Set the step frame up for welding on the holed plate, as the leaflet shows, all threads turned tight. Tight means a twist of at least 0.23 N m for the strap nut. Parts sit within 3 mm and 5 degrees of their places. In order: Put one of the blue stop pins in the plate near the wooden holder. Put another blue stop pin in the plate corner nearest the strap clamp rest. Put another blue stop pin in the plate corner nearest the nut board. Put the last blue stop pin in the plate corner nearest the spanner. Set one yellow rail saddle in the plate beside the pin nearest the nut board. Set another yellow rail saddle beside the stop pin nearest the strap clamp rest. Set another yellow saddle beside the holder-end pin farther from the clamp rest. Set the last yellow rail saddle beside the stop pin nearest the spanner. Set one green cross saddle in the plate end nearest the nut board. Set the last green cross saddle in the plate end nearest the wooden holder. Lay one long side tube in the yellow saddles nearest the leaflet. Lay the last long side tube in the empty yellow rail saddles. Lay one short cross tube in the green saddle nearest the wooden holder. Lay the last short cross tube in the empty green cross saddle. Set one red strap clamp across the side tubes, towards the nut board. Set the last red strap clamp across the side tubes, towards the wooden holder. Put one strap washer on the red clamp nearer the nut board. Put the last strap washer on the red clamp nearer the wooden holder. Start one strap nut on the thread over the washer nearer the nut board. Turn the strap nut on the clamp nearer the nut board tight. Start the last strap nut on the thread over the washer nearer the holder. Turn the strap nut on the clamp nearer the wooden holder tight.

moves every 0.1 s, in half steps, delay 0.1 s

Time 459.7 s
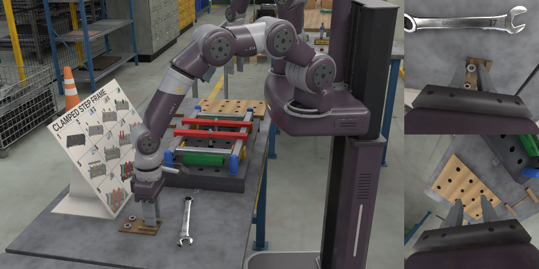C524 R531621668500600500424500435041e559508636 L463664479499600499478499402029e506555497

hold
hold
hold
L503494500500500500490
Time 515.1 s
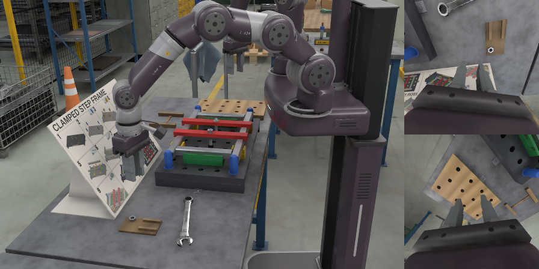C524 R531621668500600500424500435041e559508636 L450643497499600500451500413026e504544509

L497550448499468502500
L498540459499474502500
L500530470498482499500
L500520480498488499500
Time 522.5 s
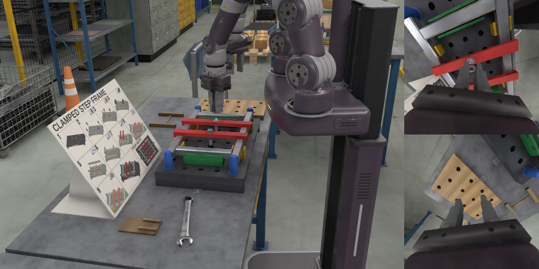C524 R531621668500600500424500435041e558508636 L508632591499600500573500432016e539522559

hold
hold
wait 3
L501498496
hold
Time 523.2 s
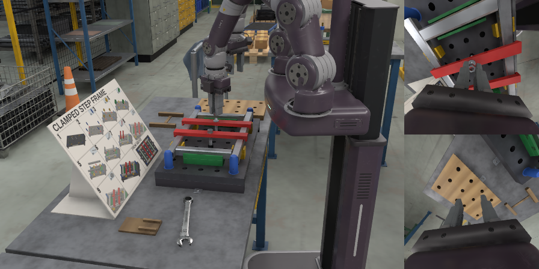C524 R531621668500600500424500435041e558508636 L508634592499600500573501432016e538523560

hold
hold
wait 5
L501500498
L501504498
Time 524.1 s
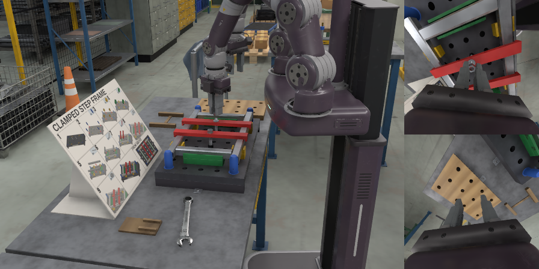C524 R531621668500600500424500435041e558508636 L508634592499600500573501432016e538523560

L501506498
L501506496
L501508496
L501508498
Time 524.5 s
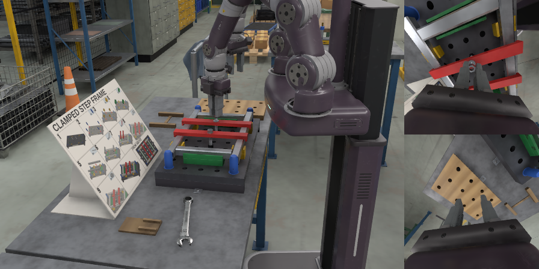C524 R531621668500600500424500435041e558508636 L508635591499600500573501432016e538523560

L501508498
L501508498
L501508498
L501506498
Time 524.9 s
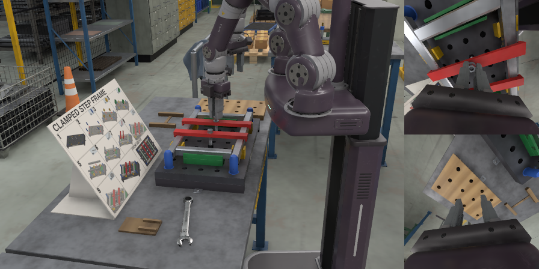C524 R531621668500600500424500435041e558508636 L508637592499600500573501432016e537525561

L500506497
hold
L501498498
hold
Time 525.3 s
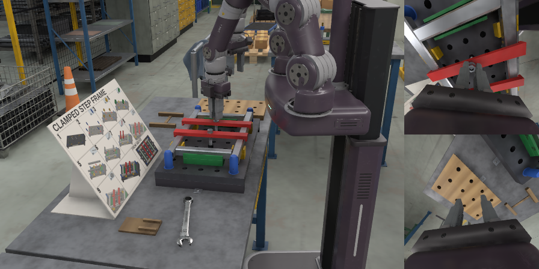C524 R532621668500600500424500435041e558508636 L508637592499600500573501432016e537525561

hold
hold
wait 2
L500500497500546500500
L500500497500592500500
